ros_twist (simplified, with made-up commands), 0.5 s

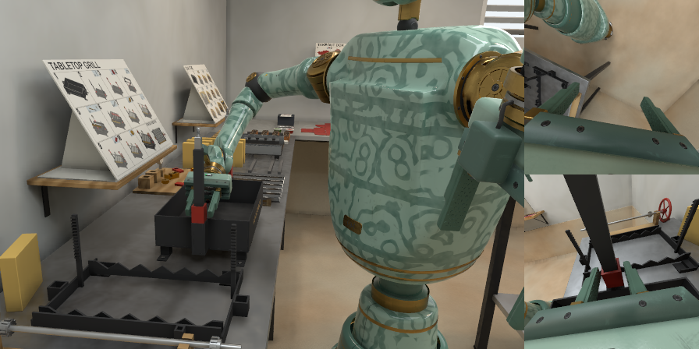R 397 -249 135, 47 81 -35, 87 -50 2, 42. L 356 442 328, 0 -23 -97, 35 91 -22, 110. Base. Camera 661 657 484, -41 -87 -27, -91 41 3

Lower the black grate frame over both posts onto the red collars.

right_twist: {linear: {x: 0.000, y: 0.000, z: 0.000}, angular: {x: 0.00, y: 0.00, z: 0.00}}
right_gripper: {position: 0.042}
left_twist: {linear: {x: 0.024, y: -0.198, z: -0.187}, angular: {x: -0.40, y: -0.29, z: -1.24}}
left_gripper: {position: 0.110}
cmd_vel: {linear: {x: 0.000, y: 0.000}, angular: {z: 0.000}}
